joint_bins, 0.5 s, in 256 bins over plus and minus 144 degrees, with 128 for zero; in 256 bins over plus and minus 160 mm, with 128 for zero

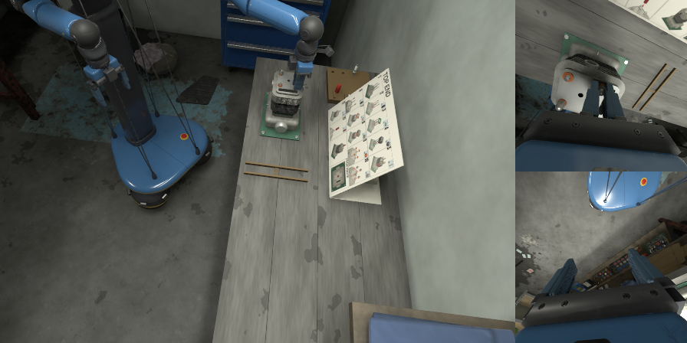R joints 3 -40 143 0 -98 -3, 218 -222 192, 10 0 -99, 0 100 0, 94. L joints 0 45 48 0 -93 -138, 684 213 209, 0 -1 -100, 66 -75 0, 13. Torso joints 835. Base. Camera 1030 -615 1046, -25 45 -86, 80 59 8

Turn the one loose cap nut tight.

128 128 128 128 128 128 255 128 128 128 128 128 105 0 128 128 128 128
